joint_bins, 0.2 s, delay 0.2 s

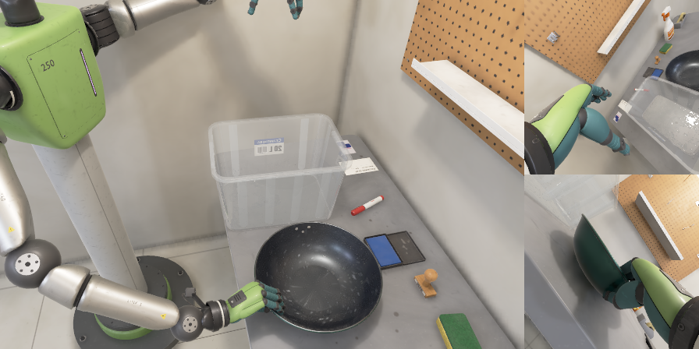R joints 41 31 -58 46 -6 31 36, 707 -219 41, 66 28 -70, 40 66 63, 0, tips 17 39 125, 25 54 125, 4 53 125, -13 53 122, -27 55 110. L joints 101 49 -59 95 73 -103 41, 562 276 571, 0 0 -100, -100 -4 0, 96, tips 15 12 123, 21 -106 124, 4 -106 125, -13 -107 122, -28 -104 102. Camera 807 -667 881, -21 72 -66, 96 28 0

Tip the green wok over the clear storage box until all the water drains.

128 130 126 133 126 120 129 40 127 123 128 129 135 128 128 135 128 128 134 128 128 136 128 128 128 128 128 128 128 128 255 128 128 128 128 128 128 128 128 128 128 128 128 128 128 128
